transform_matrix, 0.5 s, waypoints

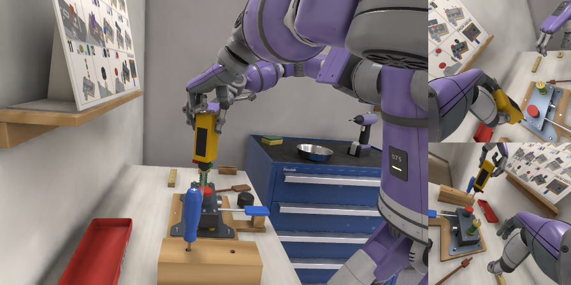R 430 -342 194, 15 14 -98, 71 67 21, 60, tips 15 9 124, 24 84 126, 6 84 125, -10 40 66. L 479 -72 285, -2 2 -100, -78 62 3, 35, tips 17 -20 124, 25 -71 126, 6 -71 125, -10 -43 56. Base. Camera 552 501 403, -16 -95 -26, -99 14 9
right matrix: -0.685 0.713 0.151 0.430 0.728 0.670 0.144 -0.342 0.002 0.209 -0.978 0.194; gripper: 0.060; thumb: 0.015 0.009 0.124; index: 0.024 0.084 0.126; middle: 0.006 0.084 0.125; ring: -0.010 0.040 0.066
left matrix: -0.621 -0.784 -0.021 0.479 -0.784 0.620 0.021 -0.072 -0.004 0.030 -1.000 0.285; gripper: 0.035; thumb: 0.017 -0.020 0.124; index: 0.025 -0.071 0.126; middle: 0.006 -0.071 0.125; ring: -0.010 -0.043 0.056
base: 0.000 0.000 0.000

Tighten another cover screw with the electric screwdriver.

right matrix: -0.685 0.713 0.151 0.430 0.728 0.670 0.145 -0.342 0.002 0.209 -0.978 0.194; ring: -0.010 0.040 0.067
left matrix: -0.758 -0.651 -0.035 0.490 -0.652 0.757 0.036 -0.080 0.002 0.050 -0.999 0.275; gripper: 0.020; thumb: 0.022 -0.065 0.106; index: 0.022 -0.047 0.118; middle: 0.005 -0.050 0.116; ring: -0.010 -0.044 0.056
